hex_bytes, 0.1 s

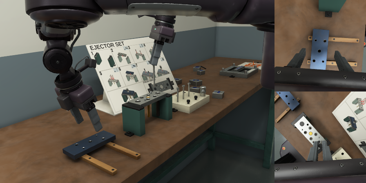R 51 160 889, -29 96 -6, -21 0 98, 10. L -150 288 675, 22 94 24, 74 0 -67, 75. Base. Camera 375, -1 29 96, 100 4 0

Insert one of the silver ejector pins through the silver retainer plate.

83D7B487581E80D7B3FFF7F97FF800800800800519800800800
